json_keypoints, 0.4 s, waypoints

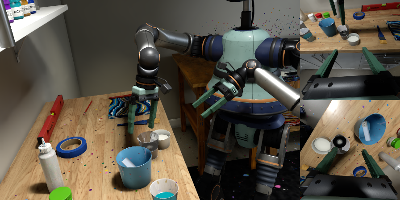R 589 -131 130, 22 -9 -97, 96 -14 23, 80. L 385 -24 130, 64 -55 -54, -65 -76 -1, 80. Camera 1180 424 578, -70 -59 -40, -61 78 -9
{"right": {"points": [562.0, -120.4, 246.9, 540.8, -123.6, 118.7, 636.8, -137.7, 142.0]}, "left": {"points": [307.9, 41.9, 194.0, 352.8, -61.6, 129.4, 417.7, 14.5, 130.0]}}

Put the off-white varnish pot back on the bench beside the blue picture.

{"right": {"points": [505.0, -169.9, 242.2, 480.3, -124.6, 122.9, 564.8, -177.4, 127.0]}, "left": {"points": [307.7, 41.6, 194.2, 352.7, -61.7, 129.5, 417.5, 14.4, 130.2]}}
